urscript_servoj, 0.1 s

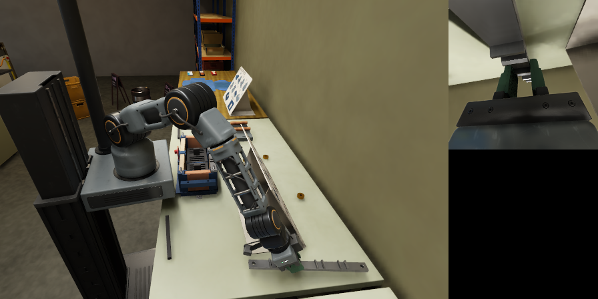R joints 51 58 87 72 19 79, 477 -424 65, 53 -16 -83, 29 96 0, 24. Torso joints 579. Base. Camera 161 -771 682, 24 82 -51, 96 -27 2
servoj([0.8939, 1.0132, 1.5219, 1.2639, 0.3385, 1.3742])
rq_move(190)
set_torso([0.579])
set_base([0.000, 0.000, 0.0000])

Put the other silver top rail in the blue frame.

servoj([0.9336, 0.9186, 1.5780, 1.1871, 0.3756, 1.4263])
rq_move(255)
set_base([0.000, 0.000, -0.0001])
